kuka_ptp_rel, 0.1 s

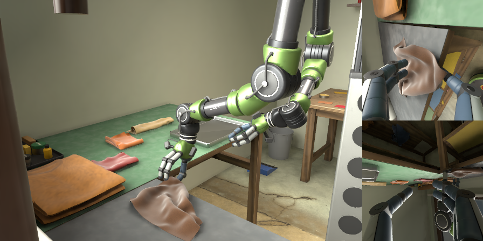R joints -84 -26 89 -66 -87 7, 301 -25 105, 75 43 -50, -50 87 0, 40, tips 0 -29 146, 12 28 147, -12 28 147. L joints -16 -2 72 -8 -72 100, 423 247 28, 10 73 -67, -10 -67 -74, 59, tips 0 38 145, 12 -37 147, -12 -38 147. Torso joints 774. Base. Camera -74 1053 534, 46 -83 -30, -87 -48 -1

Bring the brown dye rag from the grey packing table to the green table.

R: GRIP(40.1)
L: PTP_REL {A1 0.02, A2 -0.04, A3 0.05, A4 0.51, A5 -0.12, A6 -0.19}
L: GRIP(49.6)
L: SET_thumb({thumb_x 0.0, thumb_y -1.2, thumb_z 0.0})
L: SET_index({index_x 0.0, index_y 1.2, index_z 0.0})
L: SET_middle({middle_x 0.0, middle_y 1.2, middle_z 0.0})
